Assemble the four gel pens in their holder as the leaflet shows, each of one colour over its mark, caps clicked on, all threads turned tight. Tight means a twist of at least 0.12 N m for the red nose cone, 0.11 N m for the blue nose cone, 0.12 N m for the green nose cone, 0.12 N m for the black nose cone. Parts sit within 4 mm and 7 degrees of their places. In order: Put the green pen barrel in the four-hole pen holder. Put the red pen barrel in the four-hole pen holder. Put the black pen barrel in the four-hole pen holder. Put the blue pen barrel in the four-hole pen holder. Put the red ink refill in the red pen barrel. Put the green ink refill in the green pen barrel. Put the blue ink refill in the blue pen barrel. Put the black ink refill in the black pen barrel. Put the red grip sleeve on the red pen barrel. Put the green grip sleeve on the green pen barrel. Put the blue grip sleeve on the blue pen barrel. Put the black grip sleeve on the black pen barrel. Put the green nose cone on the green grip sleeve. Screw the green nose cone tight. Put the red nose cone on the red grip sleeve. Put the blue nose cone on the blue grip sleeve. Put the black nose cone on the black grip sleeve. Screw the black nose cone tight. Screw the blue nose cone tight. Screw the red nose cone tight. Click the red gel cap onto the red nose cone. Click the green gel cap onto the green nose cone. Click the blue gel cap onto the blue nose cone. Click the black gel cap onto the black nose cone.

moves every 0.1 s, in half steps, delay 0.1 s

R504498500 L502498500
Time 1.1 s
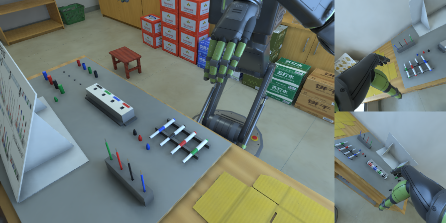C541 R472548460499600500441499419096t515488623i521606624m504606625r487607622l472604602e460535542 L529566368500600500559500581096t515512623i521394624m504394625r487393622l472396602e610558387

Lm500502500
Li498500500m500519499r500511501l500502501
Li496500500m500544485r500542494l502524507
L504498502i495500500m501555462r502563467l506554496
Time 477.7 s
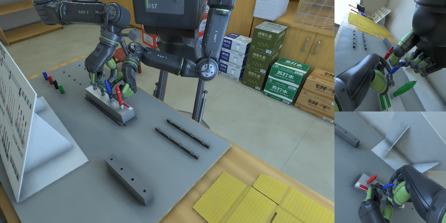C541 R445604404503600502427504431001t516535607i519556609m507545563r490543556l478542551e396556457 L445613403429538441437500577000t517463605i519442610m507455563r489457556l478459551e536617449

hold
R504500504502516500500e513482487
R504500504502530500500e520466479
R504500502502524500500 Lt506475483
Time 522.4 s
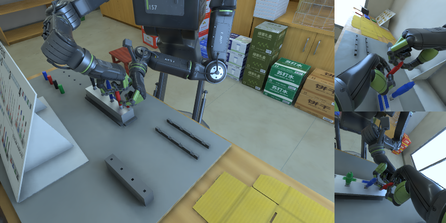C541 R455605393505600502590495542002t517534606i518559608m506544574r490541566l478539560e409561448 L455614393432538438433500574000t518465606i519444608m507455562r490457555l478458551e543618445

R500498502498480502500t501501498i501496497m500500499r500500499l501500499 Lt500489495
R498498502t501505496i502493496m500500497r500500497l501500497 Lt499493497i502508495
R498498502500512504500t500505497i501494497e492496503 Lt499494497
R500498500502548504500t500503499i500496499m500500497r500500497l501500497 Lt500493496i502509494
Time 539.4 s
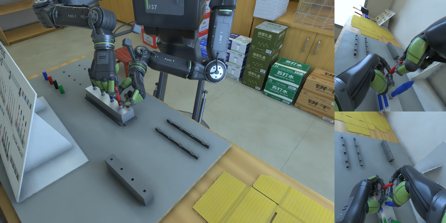C541 R454604393504600501493502400001t516535606i518557609m507546562r490544556l478542551e391561462 L454613393431538438433500574000t517463605i518443610m506455563r490457556l478459551e543618445

hold
hold
R500498502502514500500
R500498502502528500500
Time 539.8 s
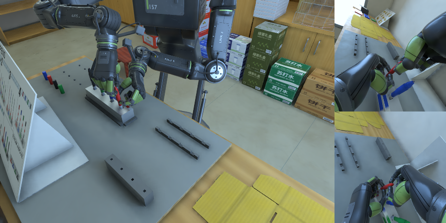C541 R454604393504600502485502401001t516535606i518557609m507546562r490544556l478542551e393561460 L454613393431538438433500574000t517463605i518443610m506455563r490457556l478459551e543618445

R502498502502534500500
R502498502502532502500
R502498502502520502500
Lt504476485i507527473
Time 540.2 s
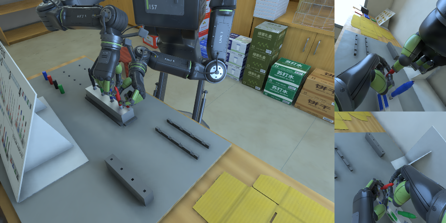C541 R454604394504600502462503407001t516535606i518556608m507546562r490544556l478542551e397562457 L454613393431538438433500574000t517463605i518443610m506455563r490457556l478459551e543618445

hold
hold
R502498502502520500500
R502498502502534500500
R502498500502526500500
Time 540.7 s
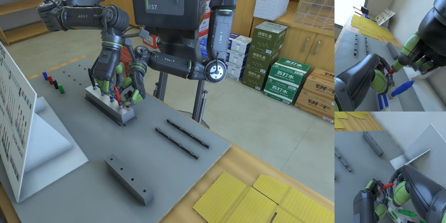C541 R454604394504600502456504410001t516535606i519556608m507546562r490544556l478542551e399562456 L454613393431538438433499574000t517463605i519443610m506455563r490457556l478459551e543618445

hold
Lt505477486i507527472
R502498502500502502500
hold
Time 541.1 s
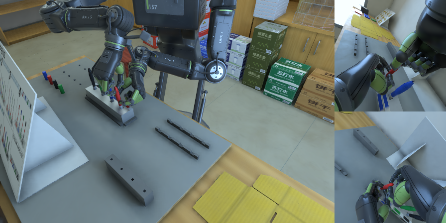C541 R454604394504600502447504415001t515535606i519556608m507546562r490544556l478542551e401563454 L454613393431538438433499574000t517463605i519443610m506455563r490457556l478459551e543618445

hold
hold
hold
R500498502502518500500e511494491
R500500502502534500500
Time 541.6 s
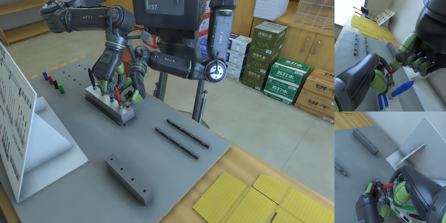C541 R454604394504600502446503416001t515535606i519556608m507546562r490544556l478542551e401563454 L454613393431538438433499574000t517463605i519443609m506455563r490457556l478459551e543618445

R502500500502528500500
hold
hold
hold
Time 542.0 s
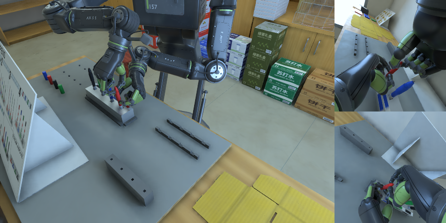C541 R454604394504600502433504426001t514535606i519556608m507546562r490544556l478542551e405562451 L454613393431538438433499574000t517463605i519443609m506455563r490457556l478459551e543617445

R502500502502520500500e511484489 Lt505477488
R502500502502536500500t509526481i506475478e522470480
R502498502502528502500
hold
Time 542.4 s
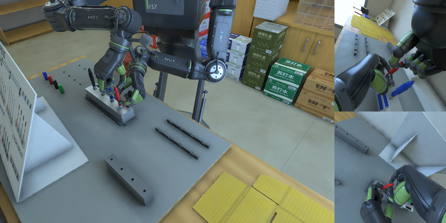C541 R454604394504600502424505435001t514535606i519556608m507546562r490544556l478542551e407559449 L454613393431538438433499574000t517463605i519443609m506455563r490457556l478459551e543617445

hold
R502500502502514500500e509486493
R502498502502526500500e515474487
R502498500500520500500
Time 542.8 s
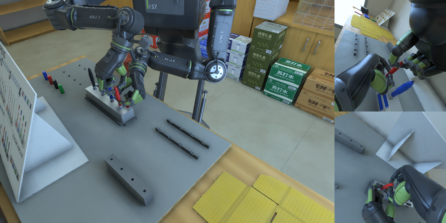C541 R454604394504600502419505441000t514535606i519556608m507546562r490544556l478542551e408557448 L454613393431538438433500574000t517463606i519443609m506455563r490457556l478459551e543617445

hold
hold
Li507527471
Rt508521487i504480485
Rt503508497i501492496
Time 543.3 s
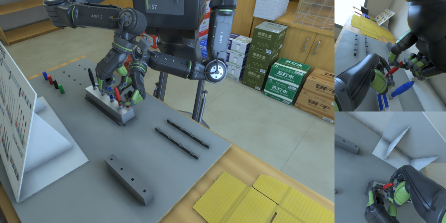C541 R454604394504600502415505448000t514535606i519556608m507546562r490544556l478542551e410555447 L454613393431538438433499574000t517463606i519443609m506455563r490457556l478459551e543617445

Rt500499500i500501500e500486498
Rt500497500i500503500
Rt500495500i500506500
Rt502494501i499507500m500499505r500498503l501499504 Lt504476485
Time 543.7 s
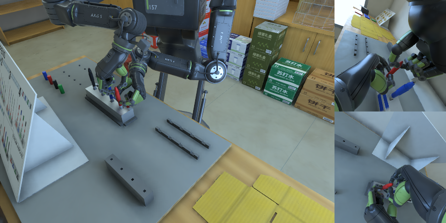C541 R454604394504600502414505448002t514534607i519557608m507546562r490544556l478542551e410553446 L455613393432538438433500574000t518464607i519444609m506455563r490457556l478459551e543618445

Rt503495500i499504500m500499506r500496504l500499503
Rt503500500m500500506r500499504l501498505
Rm500500506r500499503l500500503
Rt501503500l500501503
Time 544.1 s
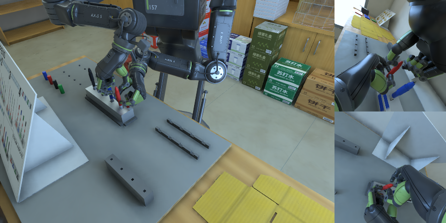C541 R454604394504600502414505449011t516528607i518563608m507545568r490541559l478541554e410553446 L455614393432538438433500574000t518464607i519444608m506455563r490457556l478459551e543618445

Rm499499504r500500502l500500502e502490498 Li507526473
Rr500500502
Rr500500502
Rm500500501r500500502l501500501
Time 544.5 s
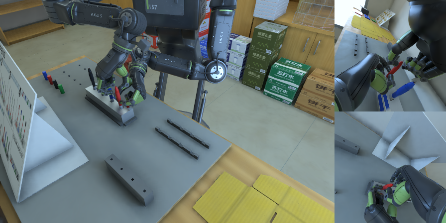C541 R454604394504600502414505448008t518531607i518563608m506544574r490541562l478540558e410552446 L455614393432538438433500574000t518464607i519444608m506455563r490457556l478459551e543617445

Rr500500502l501500501
Rr500500502 Lt502480489i505522482
Rl500499501 Lt501493497i502509495
Lt500501500i500499500
Rr500500501 Lt500503500i499497500
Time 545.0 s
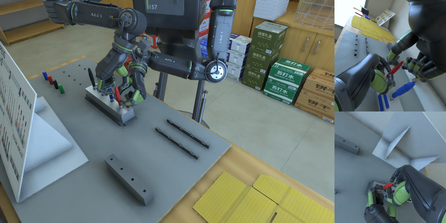C541 R454604394504600502414505448007t518531607i518563608m506544574r490541565l479540559e410552446 L455614393432538438433500574000t518464607i519444608m506455563r490457556l478459551e543618445

Lt500506501i499495500
Lt499507501i498492499m500501505r500502503l500500503
Lt500503499i499494499m500500506r500501503l500501503
Lt499500499i499498500m500500506r500502506l501502506
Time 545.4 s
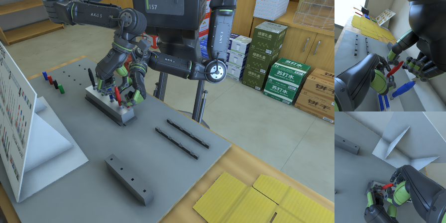C541 R454604394504600502414505448007t518531607i518563608m506544574r490540566l478539560e410552446 L455614393432538438433500574008t518470608i518439608m507455564r490457557l478459552e543618445

Lm500500506r500501504l501501503
Lm500501505l500500503
Lm500500502r500500502l500500502
Lm500500502r500500502
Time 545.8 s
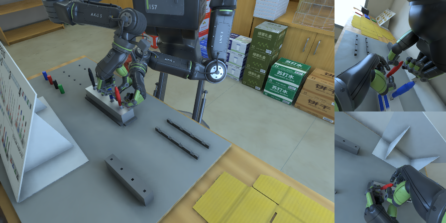C541 R454604394504600502414505448007t518531607i518563608m506544574r490540566l478539560e410552446 L455614393432538438433500574009t517470607i518436608m507456573r490459562l478460557e543618445

Lr500500502
Lr500500502l501500501
hold
Rt500499500i500501500 L504498504t500499499i500501499r500501502
Re502490498 L517498515i500501500l500501501
L532498529t500501500i500499500
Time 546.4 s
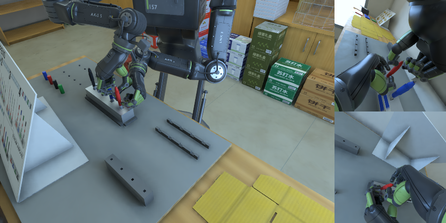C541 R454604394504600502414505448008t518531607i518563608m506544574r490540566l478539560e410552446 L455614393432538438433500574008t517470607i518436608m507456574r490459566l479460559e543618445

R502498502e502486498 L538496531498504496500
R502496504e504478496 L534496525495512492500
R500474502 L524494502491530481500
R498454504t500497500i499503500e500438502 L513494483486544471500e579466444
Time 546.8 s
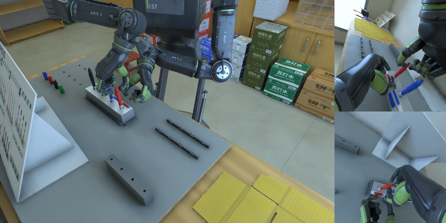C541 R454604394504600502414505448009t517530607i518564608m506544574r490540566l478539560e410548446 L462613399431539440436503576009t517470607i518436608m507456574r490460566l478461560e551619447

R481444513500498500500e483424515 L508488471483554467500e584444428
R458452529500494502500e459432533 L506488468483558465500e586432425
R424474552502486502500e423460560 L504488468483560463500e580422426
R396488570500482500500e397482586 L502488470483560461500e570412429
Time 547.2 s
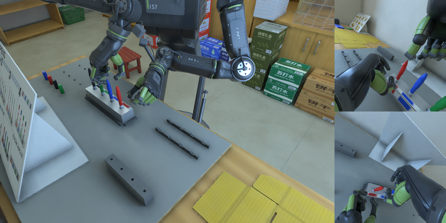C541 R452596396504600502415504447012t518528607i517567608m506544574r490540566l478539560e406535450 L464613395424550458465522591010t517471607i518435608m507456574r490460566l478461560e568609433

R383496579500482500500i500500499e391498608 L500488472483560461500e557402432
R383500579500480502500e398504622 L500488470483560463500e545394435
R388504577500480502500e409518633 L503488468483560463500e531388440
R392510576500480502500e422532644 L504488468483560463500e513378441
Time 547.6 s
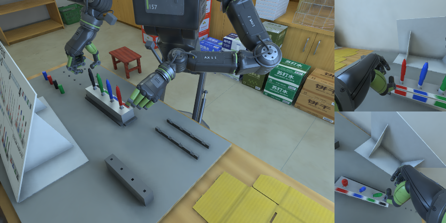C541 R427593412502600502424503435013t518527607i517567608m506544574r490540566l478539560e383533472 L464612388430570487520538590010t517471607i518435608m507456574r490460566l478461560e580589419

R398518570500482502500e443534644 L502486472483556465500e496372444
R407524565500484502500e461532639 L502488474485552467500e478368450
R419524558500486500500e478530623 L500488478488546473500
R430524549500488500500e490524608 L500490480490538479500
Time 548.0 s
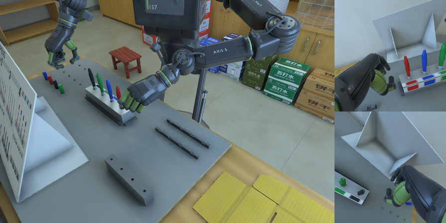C541 R405597427501600501434502425013t518527607i517567607m506544574r490540566l478539560e370540502 L465611383449586502564536568010t517471607i518435608m507456574r490460566l478461560e580563408

R438524543500488502500 L501494484489534481500
R438526543498488502500 L501494482487536483500
R426534552498486500500 L504490474485542489500
R413538559498484502500 L509488467482548495500e405412509
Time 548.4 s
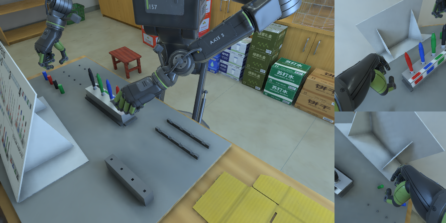C541 R390603437500600502441501419013t518527607i517567607m506544574r490540566l478539560e369545524 L465610379463593507585531544010t517471607i518435608m507456574r490460566l478461560e567535403

R415542560498484502500 L511490465483554507500e454490500
R428542551498486502500 L515494465485558517500e489552487
R457540531 L517498463486556525500e501588482
R485534513500496500500 L517498463490550529500e495602486
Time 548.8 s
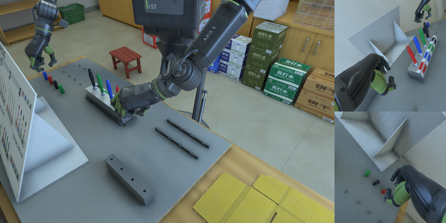C541 R372613450499600501451500413013t518527607i517567607m506544574r490540566l478539560e374549545 L466607371462592508593538504010t517471607i518435608m507456574r490460566l478461560e555530403

R498522504e500496500 L514498473492536523500e489586493
Re502500498 L507498485495524516500e486560497
L502496494497512508500
hold
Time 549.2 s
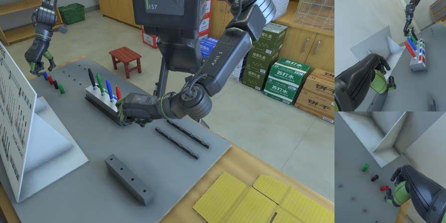C541 R370618451499600501452500412013t517527607i517567607m506544574r490540566l478539560e375549546 L468607365451586515582551475010t517471607i518435608m507456574r490460566l478461560e554547401

L504496502500500502500
hold
L502498500
hold
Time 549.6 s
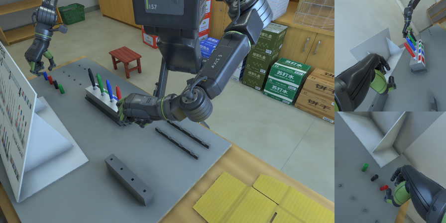C541 R370618451499600501452500412013t517527607i517567607m506544574r490540566l478539560e375549546 L468607365450585515581552474010t517471607i518435608m507456574r490460566l478461560e553548401

R502500502
R502514504500502502500
R500532506498504502500
R500538504
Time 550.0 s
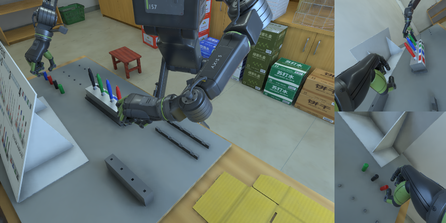C541 R370618451499600501452500412013t517527607i517567607m506544574r490540566l478539560e375549545 L468607365450585516581552474010t517471607i518435608m507456574r490460566l478461560e553548401

R502532502t500505499i500496500
R502516500500500500500
Rt500504500i501495501
R502498502i501495500
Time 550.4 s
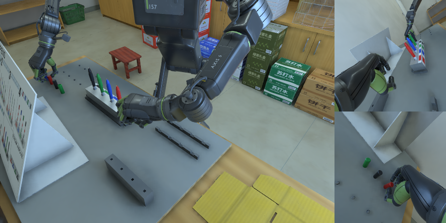C541 R369626452498600500451499413009t518530606i518565608m506544574r490540566l478539560e374549543 L468607365450585515581552474010t517471607i518435608m507456574r490460566l478461560e553548401

Rt500501500i501495500
Rt500502500i500495500
Rt500501500i500499500
Rt500501498i500498498m500500499r500500499l501500499
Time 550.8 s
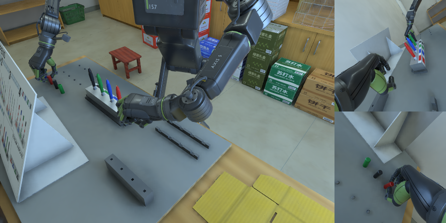C541 R369626452498600500451499413004t517532607i518559608m506544574r490540566l478539560e374549543 L468607365450585515581552474010t517471607i518435608m507456574r490460566l478461560e553548401

Rt501504497i501496497m500500497r500500497l501500497
Rt501505497i501494496
Rm500500497r500500497l501500497
Rt500506498i501493497m500500497r500500497l501501497
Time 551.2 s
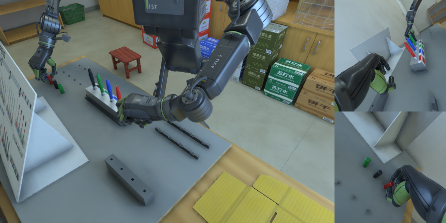C541 R369626452498600500451499413003t518533605i519559607m506544572r490540564l479539557e374549543 L468607365450585515581552474010t517471607i518435608m507456574r490460566l478461560e553548401

Rm500500497
Rm500500497r500500497l500500498
Rm500500497l500500498
Rm500500497r500501497l500500498
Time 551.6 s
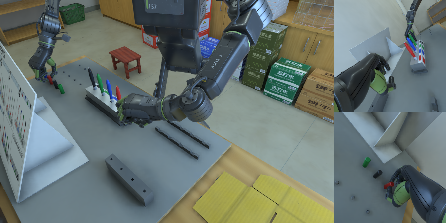C541 R369626452498600500451499413003t518533606i518559608m506544568r490540560l479540554e374549543 L468607365450585515581552474010t517471607i518435608m507456574r490460566l478461560e553548401

hold
Rm500500497r500501498l500501499
hold
hold
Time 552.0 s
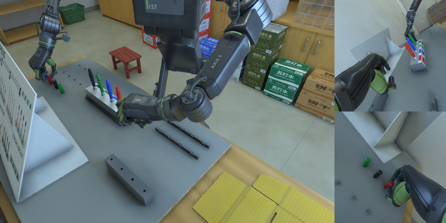C541 R369626452498600500451499413003t518534606i518559608m506544564r490541557l479540552e374549543 L468607365450585515581552474010t517471607i518435608m507456574r490460566l478461560e553548401

Rm500501499r499501499l500501499
R504498500
hold
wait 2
R504472500
